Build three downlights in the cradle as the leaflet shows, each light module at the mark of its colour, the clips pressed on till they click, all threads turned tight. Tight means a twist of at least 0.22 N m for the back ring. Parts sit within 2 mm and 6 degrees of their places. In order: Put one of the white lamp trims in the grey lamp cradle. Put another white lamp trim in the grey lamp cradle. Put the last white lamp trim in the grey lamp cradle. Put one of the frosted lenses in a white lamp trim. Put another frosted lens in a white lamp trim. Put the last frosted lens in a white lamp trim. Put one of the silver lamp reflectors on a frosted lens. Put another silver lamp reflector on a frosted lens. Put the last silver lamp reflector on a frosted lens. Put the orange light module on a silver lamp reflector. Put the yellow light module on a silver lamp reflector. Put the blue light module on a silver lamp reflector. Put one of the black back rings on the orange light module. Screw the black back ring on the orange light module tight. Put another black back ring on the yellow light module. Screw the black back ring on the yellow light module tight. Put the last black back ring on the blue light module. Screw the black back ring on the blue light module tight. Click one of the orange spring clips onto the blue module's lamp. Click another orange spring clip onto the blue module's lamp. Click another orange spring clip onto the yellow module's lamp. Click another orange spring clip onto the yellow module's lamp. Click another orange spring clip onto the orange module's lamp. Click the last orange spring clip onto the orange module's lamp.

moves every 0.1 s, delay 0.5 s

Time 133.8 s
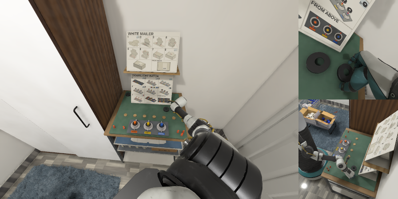C542 R564684416500600500526500597044t515506624i515588625m507544574r490540566l479539559e562613314 E457542

Ri500495500
Rt500499500i500499500
Rt500506500i500494500m500500499r500500499l500500499
Rt501514499i501487499m500500497r500500497l500500497
R499497499t501518498i501483498
R499491498500498500500m500500497r500500497l501500497
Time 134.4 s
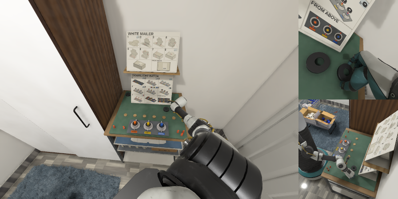C542 R564684416500600500526500597037t515510624i515581625m507544574r490540566l479539559e562613314 E457542

R498484498500495500500t501519497i502482497m500500497r500500497
R495477496500489500500m500500497r500500497l501501498
R490474494500484500500t501518498m500500497r500500497l500500498
R483475491500481500500
R477479489500480500500m500500497r500501497l500500498
R473483487500479500500
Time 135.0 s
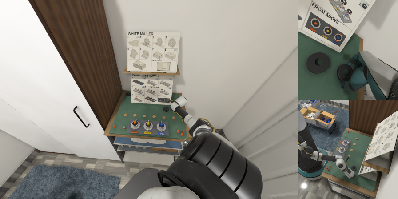C542 R564682416500600500523500597034t515512624i515580625m507544570r490540562l479539556e565612314 E457542

R471487486500479500500m500500497l500501498
R471490485500480501500
R471492485500480501500m500501498r499501499l500501499
R471494486500480500500
R470496486499480500500
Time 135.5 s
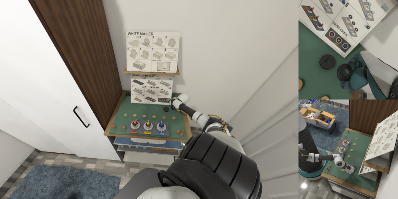C542 R555672412501600500492500600034t515512624i515579625m507544565r490540558l479540552e577603312 E457542

R470497485499479500500r500502499l500501500
R470496485500479500500
R470497486500480500500
R470497486500480501500
R470498485499480501500
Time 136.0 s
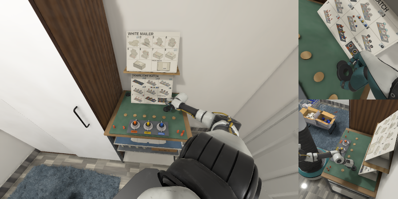C542 R541669406500600500458500591035t515512624i515579625m507545563r490541556l478541551e581600311 E457542

R471497485500480500500
R470497485500479500500
R470497485500479500500
R470497486500480500500
R470498486500480500500
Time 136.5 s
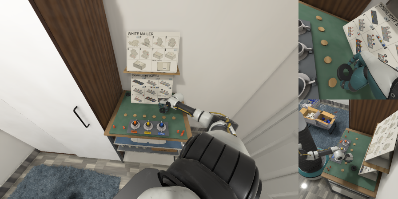C542 R527668399500600500429500571035t515512624i515579625m507545563r490543556l478542551e579602312 E457542

R470498486500480500500
R470497486500479500500
R471497486500480500500
R471497485500480500500
R471498485499480500500
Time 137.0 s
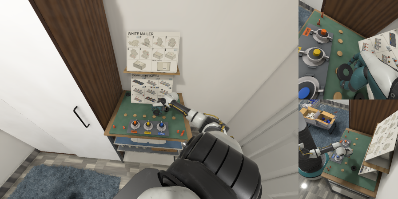C542 R512668392500600500409500542035t515512624i515579625m507545563r490543556l478542551e571608313 E457542

R471497486499480500500
R470497486500480500500
R470498485500479500500t502519498i501482497
R471498485500480500500
R470498485500480500500
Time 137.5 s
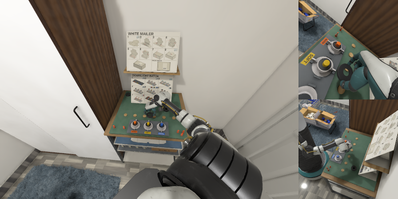C542 R498667385500600500400500508035t515512624i515579625m507545563r490543556l478542551e558615315 E457542

R471499486500480500500
R470499486500479500500
R472500486500480500500
R474502486500482500500
R483504490500488499500
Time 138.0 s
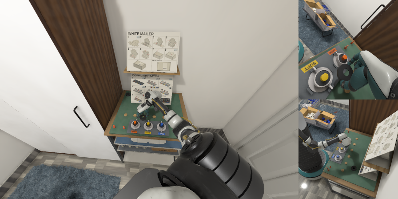C542 R482667378500600500405500470035t515512625i515579625m507545563r490543556l478542551e541619317 E457542

R491503494500493499500
R498502498
hold
hold
R500498498
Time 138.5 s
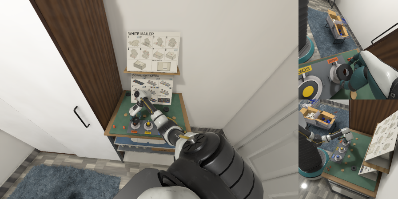C542 R471669373500600500417500445035t515512625i515579625m507545563r490543556l478542551e523620318 E457542

hold
hold
hold
R500499498
R500501497
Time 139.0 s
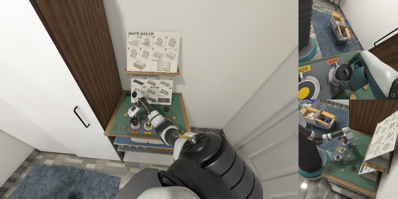C542 R470669372500600500418500443035t515512625i515579625m507545563r490543556l478542551e521619318 E457542

R500503497
R500504498t500519497
R500504499
R499503499
R499503499
R500503498
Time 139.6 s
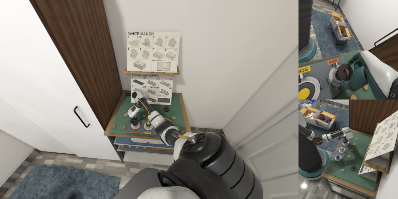C542 R470670372500600500418500443035t515512625i515579625m507545563r490543556l478542551e521620317 E457542

R500504498
R500504498
R500504499
R500503499
R500502498
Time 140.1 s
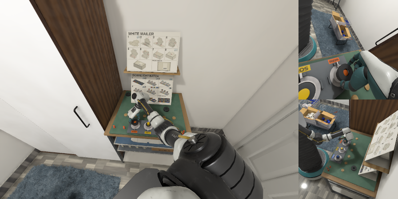C542 R470673372500600500418500443035t515512624i515579625m507545563r490543556l478542551e520620317 E457542

R500501498
hold
hold
hold
R500500499501509500500
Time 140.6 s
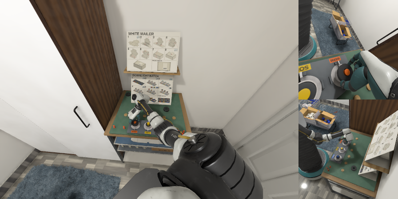C542 R470676372500600500418500443035t515512624i515579625m507545563r490543556l478542551e520620317 E457542

R500500500501525500500
R500500499500538500500
R500499499500543500500
R500499500500544500500
R500500500501544500500
R500500500501544500500
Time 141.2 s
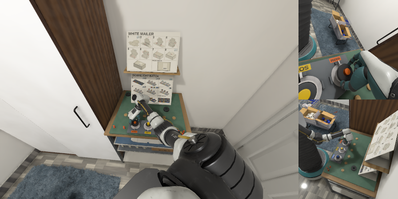C542 R470676372500600500414500449035t515512624i515579625m507545563r490543556l478542551e524622315 E457542

R500500500501544500500
R500501500500544500500
R500500500500544499500
R500500500500544499500
R500501500500545499500
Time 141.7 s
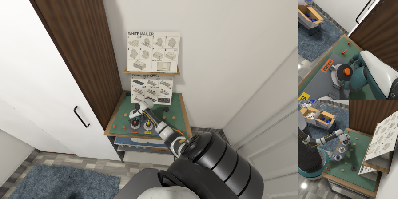C542 R470676372500600500402500519035t514512624i515579625m507545563r490543556l478542551e535631301 E457542

R501501500501544499500
R501500500500544499500
R501501500500544499500
R501501500500545499500
R501501499500545499500t503519498
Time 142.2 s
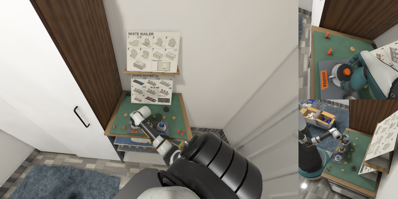C542 R470676373499600499440500580035t514512624i515579625m507545563r490543556l478542551e527637287 E457542

R501501499500544499500
R501501499500544499500
R501500499500544499500
R501500499499545499500
R500500499499544499500
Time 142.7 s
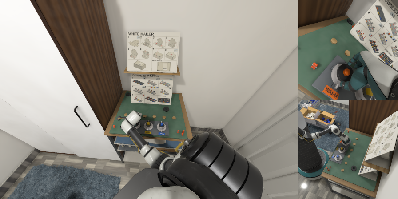C542 R471676373499600500510500599035t514511624i515578625m507545563r490543556l478542551e511636282 E457542

R500500498500544500500
R500500498500544500500
R501500498500545500500
R500500498499544500500
R500500498499535500500
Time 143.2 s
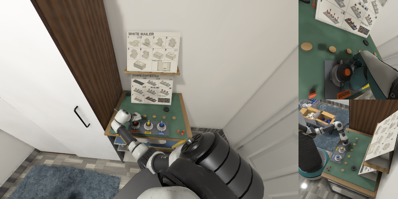C542 R471676373500600500575500566035t515511624i515578625m507545563r490543556l478542551e497629291 E457542

R500499498499519500500
R501500498500507500500
hold
hold
R500498499
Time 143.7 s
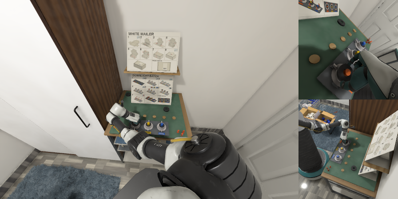C542 R471677372500600500600500499035t514511624i515578625m507545563r490543556l478542551e487615306 E457542

hold
hold
hold
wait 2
Rt501520498
hold
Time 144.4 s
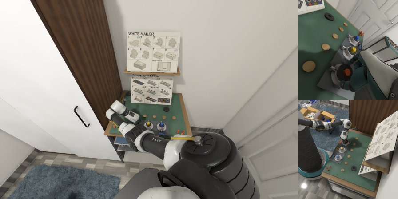C542 R471676372500600500599500488035t515511625i515578625m507545563r490543556l478542551e486613307 E457542

Rt501519498i502484498
Rt501509499i501492499
R501500499500499500500t500499500i499500500
R501500499500485500500t500497500i500502500
R500500499500465500500t500496500i500504500
R500500498500448500500t501496500i501507500m500499503r500498502l500499502
R500498498500442500500t500497500m500499507r500499504l500499503
R500498499501440500500t500501500i500503500m500498507r500497505l501498505
R499498500501439500500m500500506r500499506l501499503
R499499499501439500500m500500505
R499499499500440500500r500501503l500500502
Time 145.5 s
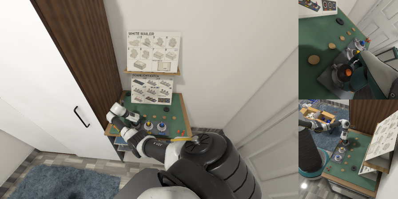C542 R471677372500600500596501527042t515507625i515584625m507544563r490542556l478542552e491622298 E457542

R500499499500439500500r500500502
R499498500500440501500r500500502
R499499499500440501500l500500501
R498498499500441501500l500500501
R498499499500442501500
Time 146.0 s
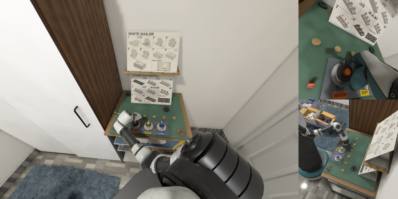C542 R471677373500600499516501599042t515507624i515587625m507543574r490541564l478540557e509636282 E457542

R498499499500443501500
R499499499499443501500
R499498499499442500500l501499501
R499497499499442501500
R499498499498443501500
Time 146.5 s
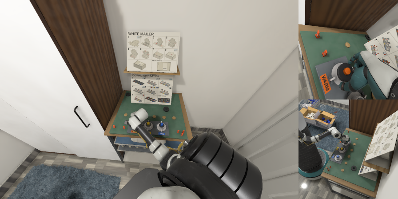C542 R470677373501600501425500566042t515507624i515587625m507543574r490540566l478540558e530636289 E457542

R499497499498443500500
R499497498499445500500
R499497498499449500500
R500497497498463500500
R499496497499481500500
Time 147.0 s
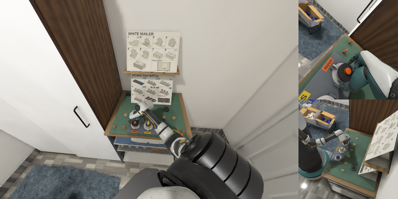C542 R470677372501600501401501484042t515507624i515587625m507543574r490540566l479539559e531627309 E457542

hold
hold
hold
R500498499500502500500t500504500i500494500
R499498499500503500500
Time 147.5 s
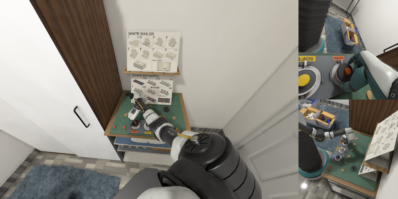C542 R470677372500600500436500423042t515508624i515587625m507543574r490540566l479539559e512615321 E457542

R500498499500506500500i500494500
R500498499500511500500t500498500i500499500
R501498499500526500500t501505500i501495500
R500499499500542500500t501510499i501490499m500500497r500500497l500500498
R501499499500553500500t501515499i501486499l501500497
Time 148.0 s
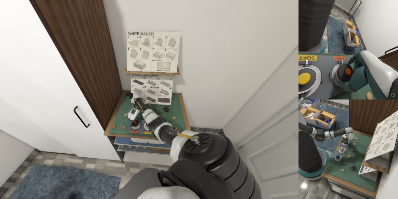C542 R470677372500600500435500424038t515509625i515582625m507543574r490540566l479539559e512615321 E457542

R500498499500557500500t501513499m500500497r500500497
R500498499500558500500t501515499i501484498m500500497r500500497l501501497
R499499498501558501500t502514499m500500497r500500497
R499499499501557501500m500500497r500500497l500500498
R499499499501557500500m500500497r500500497l500500498
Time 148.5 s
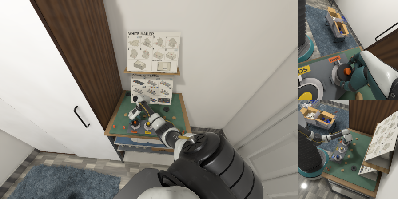C542 R470677372501600500406501466035t514511624i515580625m507543572r490540564l479539558e527624313 E457542

R500498500501557500500
R500499499501558499500m500500497r500501498l500501498
R500499499501550499500
R499499499501536499500
R500499500501525499500t501515498m500501499r499501499l500501499
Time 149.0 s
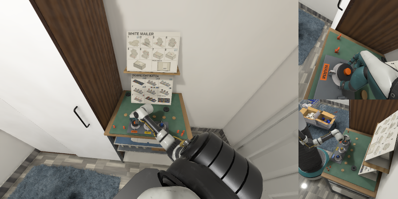C542 R470677373500600499419500558035t515511625i515579625m507543567r490540559l479540554e533635293 E457542

R500499500500520499500
R500498500500520500500
R499498499500520500500m500501499r500501499
R499498499500528499500
R499499499500542499500
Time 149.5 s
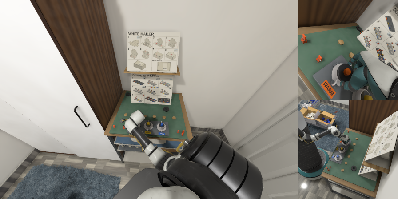C542 R471677373500600500479500598035t515511625i515579625m507544564r490541557l479541552e520638282 E457542

R500499499500554499500
R500499499500558500500
R500499499500559500500
R500499498500560499500
R500498498500559499500
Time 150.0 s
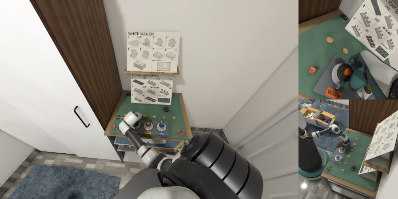C542 R471677373500600499525501597036t514511624i515579625m507545563r490542556l478542551e509636282 E457542

R500498498499558499500
R500498498499548500500
R501497498499527500500
R501498498t503515499r500501499
hold
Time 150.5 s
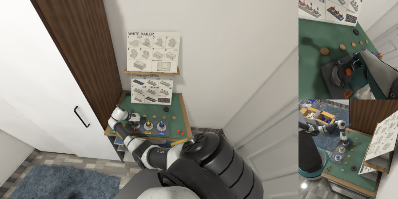C542 R471677373500600501595500531036t514512624i515579625m507545563r490542556l478542551e492623298 E457542

hold
Rt501512499i501488499
R500498499500499500500t500505500i500495500
R500497499t499499500i500501500
R500496499500496500500t499497500i500503500
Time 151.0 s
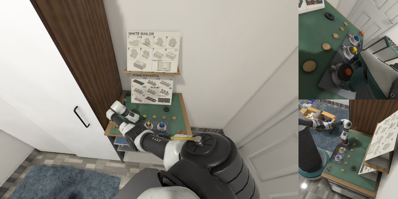C542 R471677372500600500599500488036t515511624i515579625m507545563r490543556l478542551e486613308 E457542

R500497499500478500500t499495500i500505500
R499498499500458500500t500496500
R500499497500444500500t500499500i500503500m500499503r500499502l500499501
R500498498501441500500m500499507r500496504l501497503
R501499499501440500500m500498507r500499505l501498505
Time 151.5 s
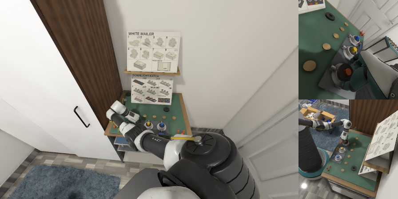C542 R471677372500600500600500490039t515509624i515581625m507545563r490543556l478542551e486613307 E457542

R500499499501440500500t500501500m500500506r500499503l500499503
R499499500501439500500m500500505r500501505l500500502
R499499499500439500500l500500502
R499499499500439500500
R499499499500440501500r500500502l501500502
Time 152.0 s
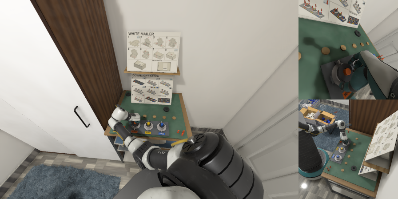C542 R471677373500600499572501570043t515507624i515586626m507543569r490540560l479539554e499630289 E457542

R499499499500441501500
R499498499500442501500r500499501l500500502
R499498499500442501500r500499501
R499499499499442501500l500500501
R499499499499442501500
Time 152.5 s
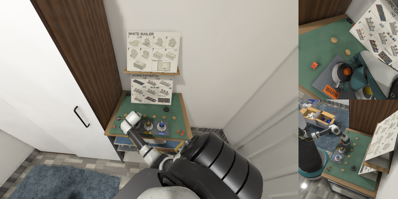C542 R471677373501600500477501597042t515507624i515586626m507543574r490541565l478539557e520638283 E457542

R499498499499442501500
R499498499499442500500
R499498498498443500500
R499498498498444500500
R499498498498447500500
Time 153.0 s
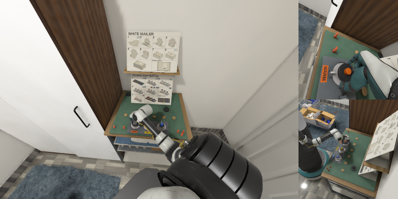C542 R470677372501600501406501534042t515507624i515586626m507543574r490540566l479539559e535632299 E457542

R500497498499453500500
R500496497499470500500
hold
R501497498500498500500
R501498499500500500500
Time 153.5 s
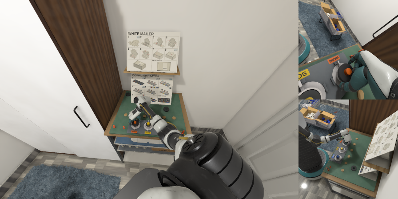C542 R470678372500600501418501443042t515507624i515586626m507543574r490540566l479539559e520620317 E457542

hold
hold
R499498498
R500498498500501500500t500504500i500496500
R500498498500502500500
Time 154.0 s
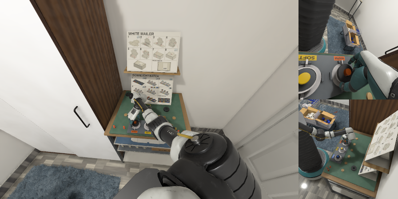C542 R470677372500600500436500423042t515507624i515586626m507543574r490540566l479539559e512615321 E457542

R500498499500505500500t500499500i500496500
R500498498500511500500i500495500
R501498499500527500500
R501499499501543500500t500501500i500499500
R501499499501554500500t501507500i501495499m500500499r500500499l500500499
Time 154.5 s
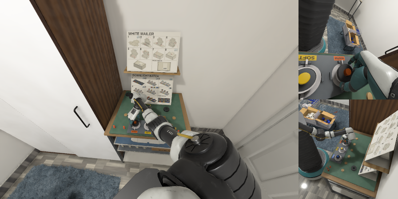C542 R470677372500600500435500424039t515509624i515583626m507543574r490540566l479539559e512615321 E457542

R500498499500557500500t501513500i501489499m500500497r500500497l501500497
R499498499500558501500t501514499i501485498
R499499500501558501500m500500497r500500497l501501497
R499499499501557500500t501514499i502484498m500500497r500500497
R500498500501557500500m500500497r500500497l500500498
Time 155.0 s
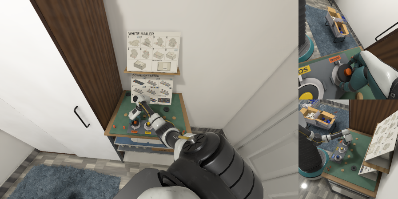C542 R470677372501600500406501466038t515509624i515580625m507544574r490540566l479539559e527624312 E457542

R500499499500557500500i501484498m500500497r500500497l500500498
R501499499500556500500m500500497r500500497l500500498
R501500499500557499500
R501500499500558498500m500500497r500501498l500501498
R500500499500559498500
